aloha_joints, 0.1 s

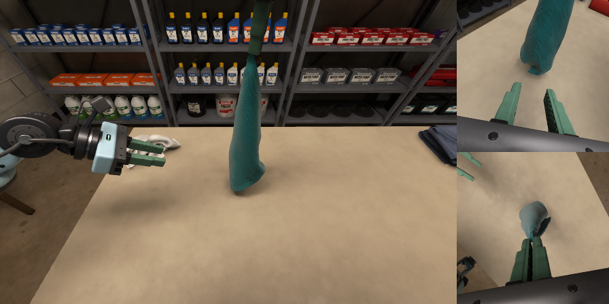R joints 144 11 -86 63 -68 105 -13, 537 -48 1245, 7 9 -99, 93 -36 4, 3. L joints 88 67 -63 121 -75 45 -26, 476 169 1025, 29 -77 -57, -94 -35 1, 34. Torso joints 427. Base. Head 0 46. Camera 183 0 1338, 70 0 -72, 0 -100 0
[1.542, 1.173, -1.098, 2.111, -1.310, 0.794, -0.451, 0.31, 2.513, 0.195, -1.493, 1.091, -1.191, 1.832, -0.220, 0.02, 0.427, 0.000, 0.000, 0.000, 0.002, 0.799]

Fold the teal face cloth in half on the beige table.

[1.533, 1.173, -1.098, 2.120, -1.321, 0.775, -0.459, 0.31, 2.517, 0.196, -1.485, 1.089, -1.188, 1.842, -0.245, 0.05, 0.427, 0.000, 0.000, 0.000, 0.001, 0.799]
